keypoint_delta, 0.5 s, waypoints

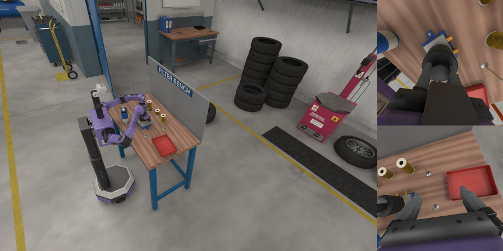R -268 1243 1467, 48 82 29, 52 0 -85, 94. L -397 1332 1691, 0 100 0, 100 0 -8, 41. Base. Camera 2517, 6 66 75, 100 -9 0

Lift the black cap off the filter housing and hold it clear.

R500499500 L500496500482500533519500467 B500500500
